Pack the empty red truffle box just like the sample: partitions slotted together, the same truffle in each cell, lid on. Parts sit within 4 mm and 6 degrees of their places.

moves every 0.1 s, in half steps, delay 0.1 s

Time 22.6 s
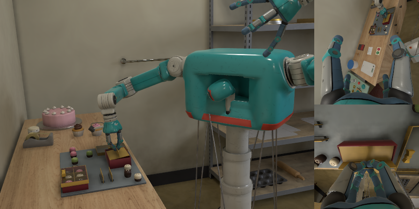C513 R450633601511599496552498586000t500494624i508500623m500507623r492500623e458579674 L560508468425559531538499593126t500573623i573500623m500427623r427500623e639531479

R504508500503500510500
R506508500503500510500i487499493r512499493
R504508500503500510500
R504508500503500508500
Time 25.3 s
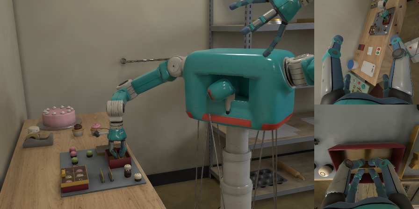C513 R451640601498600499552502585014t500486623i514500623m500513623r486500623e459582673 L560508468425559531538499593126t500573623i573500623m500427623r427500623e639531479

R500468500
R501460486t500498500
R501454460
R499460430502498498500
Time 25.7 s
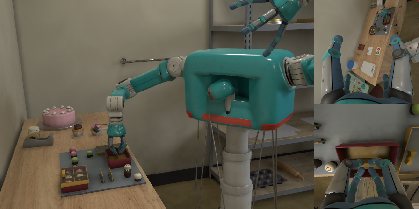C513 R451633598498600498552502586018t500484623i516500623m500516623r484500623e457580669 L560508468425559531538499593126t500573623i573500623m500427623r427500623e639531479

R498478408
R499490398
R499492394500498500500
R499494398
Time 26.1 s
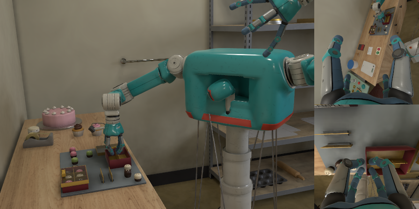C513 R451629578499600499551501586019t500484623i516500623m500516623r484500623e454585646 L560508468425559531538499593126t500573623i573500623m500427623r427500623e639531479

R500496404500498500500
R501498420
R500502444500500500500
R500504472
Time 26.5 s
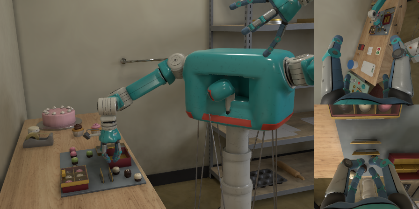C513 R450629558500600500550500587019t500484623i516500623m500516623r484500623e455585628 L560508468425559531538499593126t500573623i573500623m500427623r427500623e639531479

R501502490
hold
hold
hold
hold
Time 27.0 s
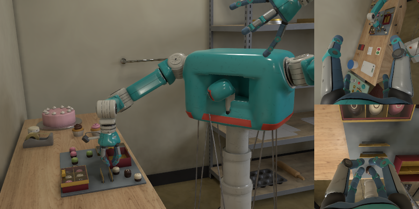C513 R450630555500600500550500586019t500484623i516500623m500516623r484500623e455585627 L560508468425559531538499593126t500573623i573500623m500427623r427500623e639531479

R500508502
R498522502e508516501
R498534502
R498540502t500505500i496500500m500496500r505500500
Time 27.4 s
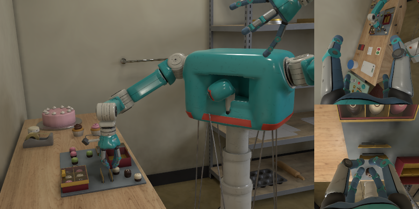C513 R450634555500600500550500586019t500484623i516500623m500516623r484500623e457588627 L560508468425559531538499593126t500573623i573500623m500427623r427500623e639531479

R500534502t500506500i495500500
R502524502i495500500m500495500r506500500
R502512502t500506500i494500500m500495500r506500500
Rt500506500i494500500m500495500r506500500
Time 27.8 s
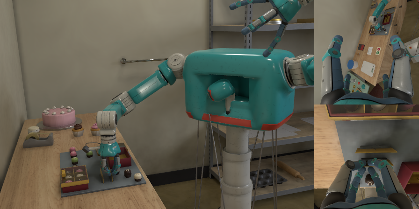C513 R450641556500600500550500586008t500490624i511500623m500512623r489500624e458590627 L560508468425559531538499593126t500573623i573500623m500427623r427500623e639531479

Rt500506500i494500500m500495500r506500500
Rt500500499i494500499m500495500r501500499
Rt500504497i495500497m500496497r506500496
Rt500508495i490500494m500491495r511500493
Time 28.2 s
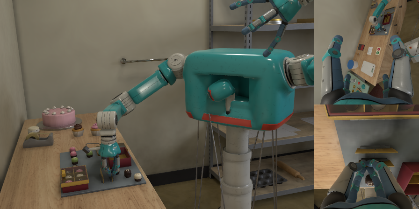C513 R450641556500600500550500586004t500492624i508500624m500509624r491500624e458590627 L560508468425559531538499593126t500573623i573500623m500427623r427500623e639531479

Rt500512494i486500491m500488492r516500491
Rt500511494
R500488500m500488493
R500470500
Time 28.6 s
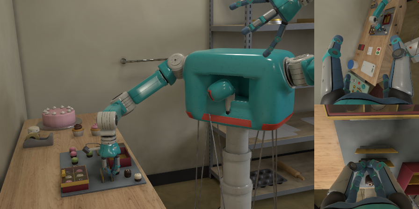C513 R450640556500600500550500586001t500493623i507500623m500508623r492500623e458589627 L560508468425559531538499593126t500573623i573500623m500427623r427500623e639531479

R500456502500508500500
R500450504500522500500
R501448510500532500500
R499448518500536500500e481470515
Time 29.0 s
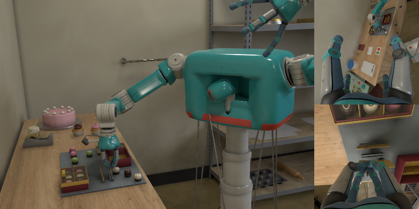C513 R450630556500600500562500578001t500493623i507500623m500508623r492500623e456586628 L560508468425559531538499593126t500573623i573500623m500427623r427500623e639531479

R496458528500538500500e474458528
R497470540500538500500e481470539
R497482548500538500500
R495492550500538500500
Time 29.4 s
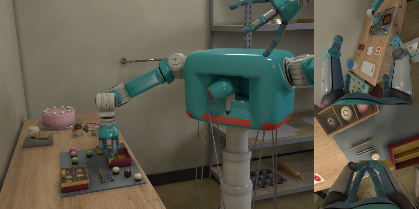C513 R449624564500600500582500557001t500493623i507500623m500508623r492500623e452580636 L560508468425559531538499593126t500573623i573500623m500427623r427500623e639530479

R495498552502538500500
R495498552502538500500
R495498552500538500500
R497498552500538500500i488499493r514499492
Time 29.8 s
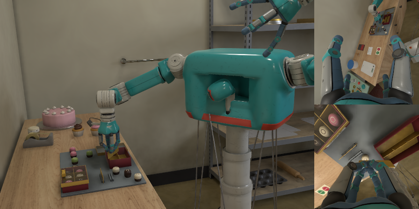C513 R448624576500600500595500531001t500493623i507500623m500508623r492500623e452581647 L560508468425559531538499593126t500573623i573500623m500427623r427500623e639531479

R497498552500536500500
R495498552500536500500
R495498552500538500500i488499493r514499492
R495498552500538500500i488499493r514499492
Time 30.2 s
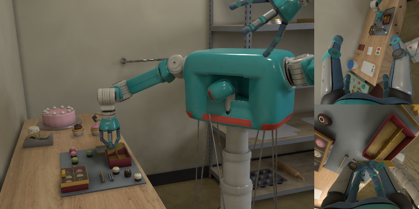C513 R447624587500600500600500502001t500493623i507500623m500508623r492500623e453580658 L560508468425559531538499593126t500573623i573500623m500427623r427500623e639531479

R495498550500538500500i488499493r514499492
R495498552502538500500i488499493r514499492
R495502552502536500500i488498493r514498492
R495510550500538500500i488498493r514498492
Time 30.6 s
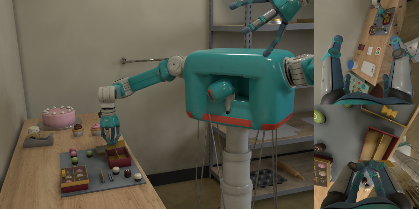C513 R446624598500600501597500474001t500493623i507500623m500508623r492500623e456577669 L560508468425559531538499593126t500573623i573500623m500427623r427500623e639531479

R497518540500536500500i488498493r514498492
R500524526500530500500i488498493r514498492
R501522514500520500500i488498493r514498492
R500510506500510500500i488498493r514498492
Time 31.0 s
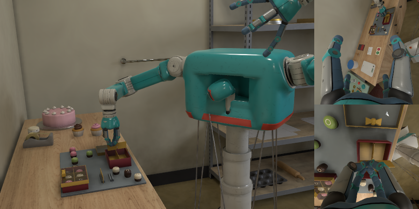C513 R445629605501600500588500453001t500493623i507500623m500508623r492500623e459578675 L560508468425559531538499593126t500573623i573500623m500427623r427500623e639531479

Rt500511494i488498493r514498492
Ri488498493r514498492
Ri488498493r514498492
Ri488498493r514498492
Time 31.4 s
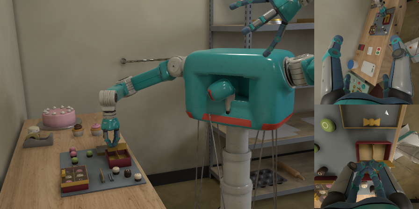C513 R445629605501600500588500452001t500493623i507500623m500508623r492500623e459578676 L560508468425559531538499593126t500573623i573500623m500427623r427500623e639531479

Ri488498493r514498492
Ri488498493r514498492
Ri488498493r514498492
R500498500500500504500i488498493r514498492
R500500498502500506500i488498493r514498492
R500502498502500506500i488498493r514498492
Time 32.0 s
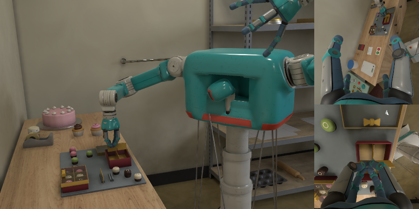C513 R445630605499600501588502452001t500493623i507500623m500508623r492500623e458578675 L560508468425559531538499593126t500573623i573500623m500427623r427500623e639531479

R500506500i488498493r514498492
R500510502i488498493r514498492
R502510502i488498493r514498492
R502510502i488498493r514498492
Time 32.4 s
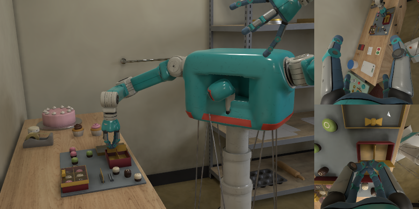C513 R445632604497600502587503452001t500493623i507500623m500508623r492500623e459579675 L560508468425559531538499593126t500573623i573500623m500427623r427500623e639531479

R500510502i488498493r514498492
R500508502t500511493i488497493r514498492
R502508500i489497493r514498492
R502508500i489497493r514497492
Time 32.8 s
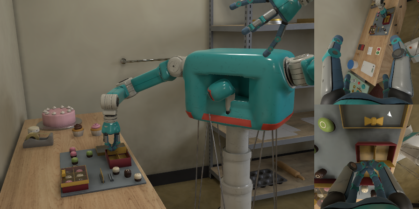C513 R445634605497600501587503452001t500494623i507500623m500508623r492500623e459581675 L560508468425559531538499593126t500573623i573500623m500427623r427500623e639531479

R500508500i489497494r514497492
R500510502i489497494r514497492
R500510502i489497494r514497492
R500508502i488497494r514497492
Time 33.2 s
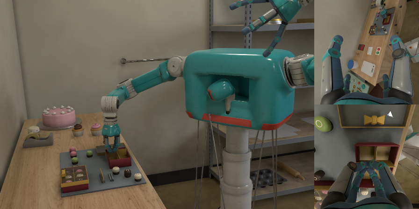C513 R445637604497600501587503452001t500494623i507500623m500508623r492500623e460582675 L560508468425559531538499593126t500573623i573500623m500427623r427500623e639531479

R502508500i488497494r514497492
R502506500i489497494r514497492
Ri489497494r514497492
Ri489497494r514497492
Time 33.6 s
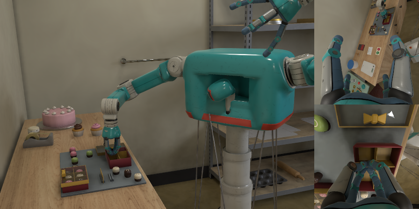C513 R445639604497600501587503452001t500494623i507500623m500508623r492500623e460583674 L560508468425559531538499593126t500573623i573500623m500427623r427500623e639531479

Ri489497494r514497492
Ri489497494r514497492
Rt500506497i494498497m500494497r508498496
Rt500501500i499500500m500499500r501500500
Rt500499500i501500500m500501500r499500500
Rt500498500i503500500m500503500r497500500
Rt500497499i504500499m500504499r497500499
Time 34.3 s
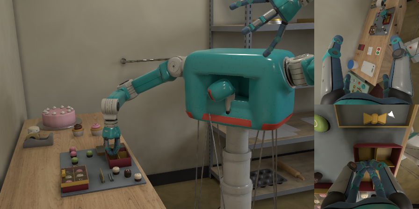C513 R445639604497600501587503452004t500492624i509500624m500509623r491500624e460583674 L560508468425559531538499593126t500573623i573500623m500427623r427500623e639531479

Rt500496499r496500499
Ri503500500m500503500
Rm500501500
R500496502t500499500
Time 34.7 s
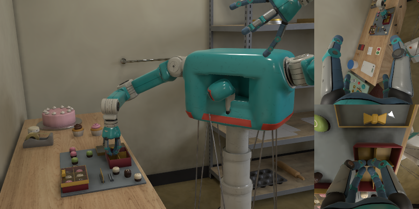C513 R445639604497600501587503452012t500488623i512500623m500513622r487500623e460582674 L560508468425559531538499593126t500573623i573500623m500427623r427500623e639531479

R500488502
R500480500t500496500i504500499m500503500r497500500
R500470500
R499462486i503500500m500503501
